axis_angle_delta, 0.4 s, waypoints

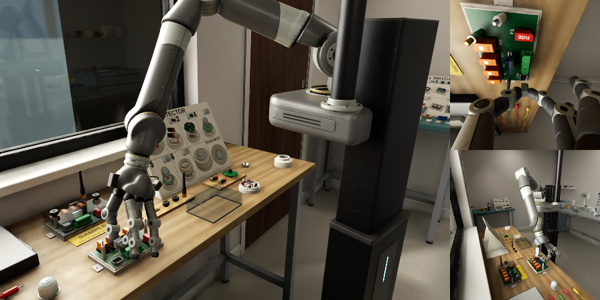R 237 585 81, -16 41 -90, -97 -23 6, 7, tips 0 -17 175, 30 94 176, 0 14 178, -30 95 176. Base. Camera -462 858 550, 71 -62 -32, -66 -75 1

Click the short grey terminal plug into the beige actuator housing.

position: 0.0 0.7 -2.3; rotation: 0.45 -0.29 -0.84 1.0; gripper: 0.0; thumb: 0.0 3.0 -1.6; index: 0.0 0.0 0.0; middle: 0.0 -4.6 -3.1; ring: 0.0 -0.1 0.1
base: 0.0 0.0 0.0
